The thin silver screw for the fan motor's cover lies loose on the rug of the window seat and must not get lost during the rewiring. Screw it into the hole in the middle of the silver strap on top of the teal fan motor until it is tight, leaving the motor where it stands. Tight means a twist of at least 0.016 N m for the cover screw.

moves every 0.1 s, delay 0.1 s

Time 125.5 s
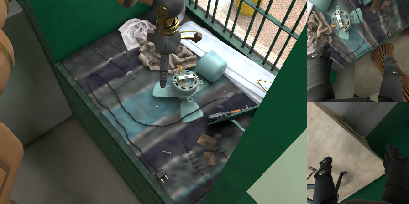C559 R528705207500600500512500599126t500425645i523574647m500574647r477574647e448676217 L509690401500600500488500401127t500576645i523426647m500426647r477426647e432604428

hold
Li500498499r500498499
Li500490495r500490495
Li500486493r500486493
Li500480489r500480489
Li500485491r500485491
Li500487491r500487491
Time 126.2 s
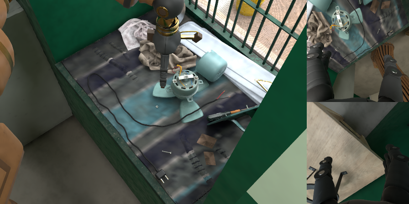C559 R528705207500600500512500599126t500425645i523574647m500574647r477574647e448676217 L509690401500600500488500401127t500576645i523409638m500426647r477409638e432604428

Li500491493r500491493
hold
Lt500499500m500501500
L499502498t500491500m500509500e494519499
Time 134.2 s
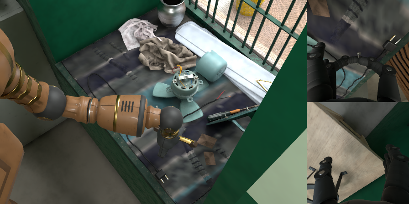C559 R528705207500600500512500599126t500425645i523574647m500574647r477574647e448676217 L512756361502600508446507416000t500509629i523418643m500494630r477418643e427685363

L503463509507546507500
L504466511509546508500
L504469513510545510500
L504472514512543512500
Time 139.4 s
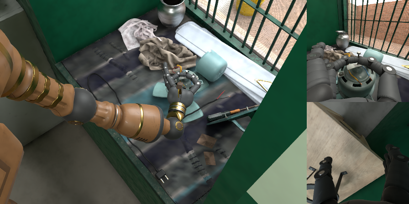C559 R528705207500600500512500599126t500425645i523574647m500574647r477574647e448676217 L530734423525500597597500475000t500509629i523418643m500494631r477418643e449680357

Lt500504500m500496500
Lt500507500i500496498m500493500r500496498
Lt500511500i500488493m500488500r500488493
Lt500509501i500487491r500487491
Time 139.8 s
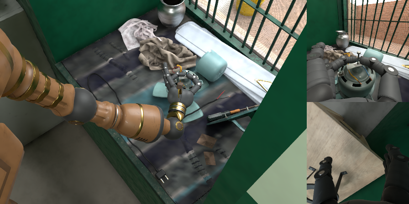C559 R528705207500600500512500599126t500425645i523574647m500574647r477574647e448676217 L530734423525500597597500475007t500514629i523416642m500489631r477416642e449680357

Lt500506500i500488492m500493500r500488492
Lt500503500i500490492r500490492
Li500493494r500493494
hold
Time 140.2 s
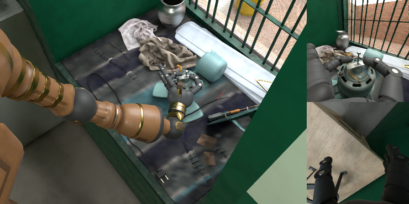C559 R528705207500600500512500599126t500425645i523574647m500574647r477574647e448676217 L530734423525500597597500475023t500521629i523401632m500481631r477401632e449680357

Li500496496r500496496
L499499500i500496496r500496496
Li500494494r500493494
L500498500i500496496r500496496
L500497500r500496496
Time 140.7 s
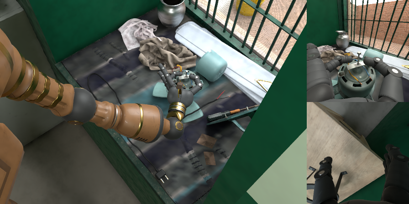C559 R528705207500600500512500599126t500425645i523574647m500574647r477574647e448676217 L530734423525500597597500475024t500522629i523402633m500480631r477400632e449680357

L500495500
L500492500r500498498
L500488500
L500486500i500496496r500498498
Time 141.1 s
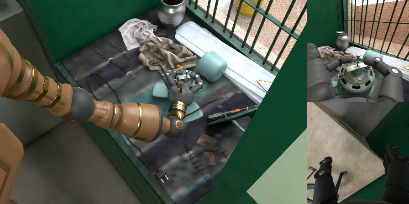C559 R528705207500600500512500599126t500425645i523574647m500574647r477574647e448676217 L530731423525500597597500475024t500522629i523402633m500480631r477401633e445681359

L500484499499498499500
L500484499497496498500
L502488500491490495500r500498498
L501494500485483492500i500496496
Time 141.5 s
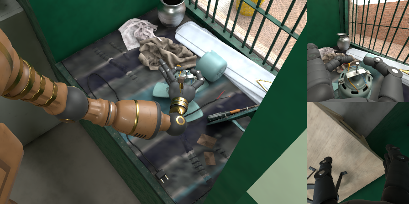C559 R528705207500600500512500599126t500425645i523574647m500574647r477574647e448676217 L530725423520504598598497480024t500522629i523403634m500480631r477403634e444682360

L502496500482481489500
L502498500481481487500
L501498500481481483500
L500498500482480478500i500496497
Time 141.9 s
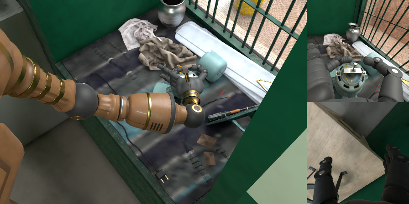C559 R528705207500600500512500599126t500425645i523574647m500574647r477574647e448676217 L531724423496529596597478511024t500521629i523403634m500480631r477404635e453677362

L500498501484478474500
L500498501487476471500
L500499501489474469500i500496496
L500499501490473469500
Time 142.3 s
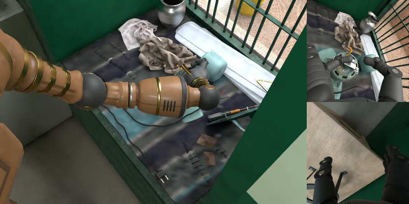C559 R528705207500600500512500599126t500425645i523574647m500574647r477574647e448676217 L530724422483555582570448549024t500521629i523401632m500480631r477404635e457673368

L500498501491472469500i500496497
L500499501491470470500i500498498
L500499501491469471500i500496497
L499498502491467473500
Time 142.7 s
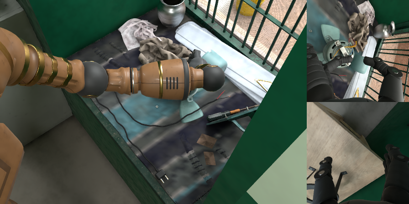C559 R528705207500600500512500599126t500425645i523574647m500574647r477574647e448676217 L530724422481572567522437574024t500521629i523399631m500480631r477404635e457671374

L499499502491466475500i500499499
L500499501491465475500
L499499501490464477500i500499499
L499499501490463479500
